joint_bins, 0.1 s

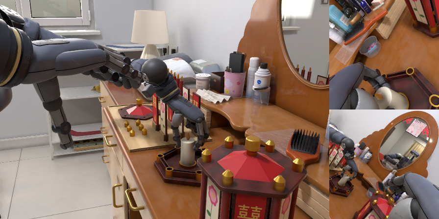R joints 78 109 -71 123 145 -42 -53, 401 -330 322, 33 37 -86, 58 64 50, 96, tips 15 -12 123, 21 106 124, 4 106 125, -13 107 122, -28 104 102. L joints 59 28 -67 95 40 -70 41, 594 57 82, 0 0 -100, -93 36 0, 32, tips 15 -22 124, 24 -69 125, 6 -69 125, -10 -42 56, -22 -42 51. Torso joints 650. Base. Camera 464 -749 462, 7 94 -32, 100 -7 1

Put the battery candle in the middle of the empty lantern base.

128 128 128 128 128 128 128 255 128 128 128 128 128 128 128 128 128 128 128 128 128 128 128 128 128 128 128 128 128 128 48 128 128 128 128 128 128 128 128 128 128 128 128 128 128 128 128 128 128 128
